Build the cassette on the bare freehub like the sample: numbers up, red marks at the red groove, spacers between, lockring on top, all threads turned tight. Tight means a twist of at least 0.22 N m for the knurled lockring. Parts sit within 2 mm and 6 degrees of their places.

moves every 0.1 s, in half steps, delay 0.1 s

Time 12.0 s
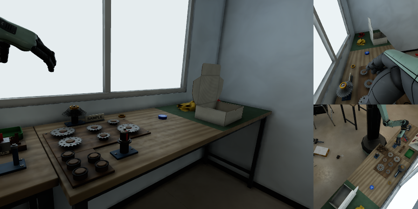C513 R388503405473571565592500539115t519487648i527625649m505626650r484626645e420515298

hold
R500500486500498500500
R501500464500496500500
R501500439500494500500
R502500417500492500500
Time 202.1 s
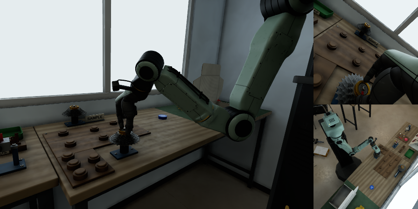C513 R474558401498600502446497584021t519529648i520583650m508554576r487551567e568544391

Rt502512497i501488497
Rt494504499i501492498m500500501r500500501
Rt494505499i501491498m500500502r500500502
Rt495505499i501492498
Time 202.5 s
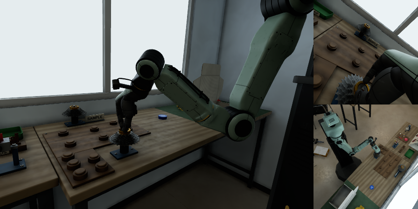C513 R474557401497600502446497584010t526537647i521578649m508554576r487551568e568543391

Rt495497500i501500500m500499505r500498505
Rt494487501i499510501m500500506r500499506
Rt494482502i499515501m500499510r500499507
Rt495481502i498517501r500499507
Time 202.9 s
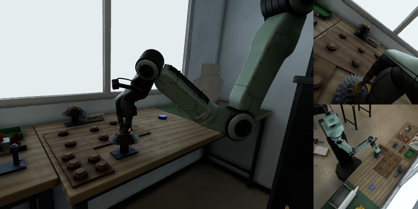C513 R474557401497600502446497584017t522531647i521582649m508553582r487550574e568543390

Rt498489501i499511501m499500506
Rt500497500i500503500r500499503
Rt500501500i500499500
hold
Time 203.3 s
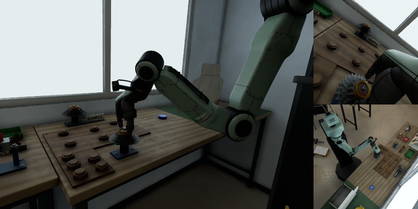C513 R474558401498600502446497584037t519517649i519595650m507553589r487548580e568544391

hold
R500502500500494500500i500499500
R502504501501488498500
R502504501498478499500
R500502500498470499500
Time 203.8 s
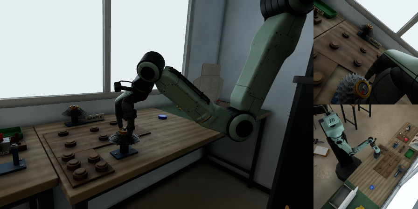C513 R474558401499600502440497580036t519518649i519594650m507553589r487548580e569544391

R502500501500468500500
R502500501499466502500
R501500498499464502500
R500500500500464500500
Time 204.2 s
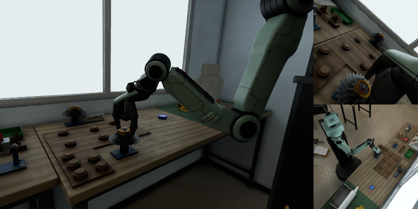C513 R474558401498600501421498562036t519518649i519594650m507553589r487548580e574545393

R500500500500466500500
R501500503499466502500
R501500503499466502500
R500500500500466500500
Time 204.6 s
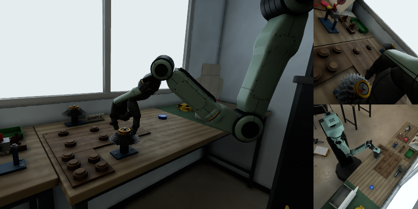C513 R474558402498600501408497538036t519518649i519594650m507553589r487548580e578546395

R500500500500464500500
R500500500498464499500
R500500500497468501500
R500500500499472502500
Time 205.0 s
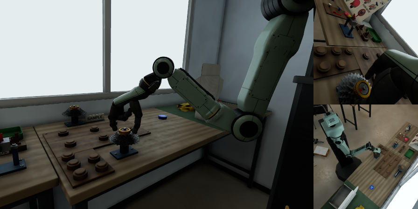C513 R474558401498600500401498512036t519518649i519594650m507553589r487548580e579546397

R502500501500478500500
R502500501500484500500
R500500500500492500500
hold
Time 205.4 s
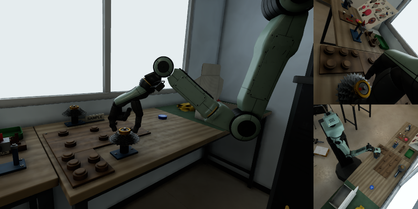C513 R474558401497600500400497496036t519518649i519594650m507553589r487548580e579546398

hold
Rt500502500i500498500
Rt500505500i500495500
Rt500508500i500492500
Rt500510500i500489500
Rt500511500i501489500
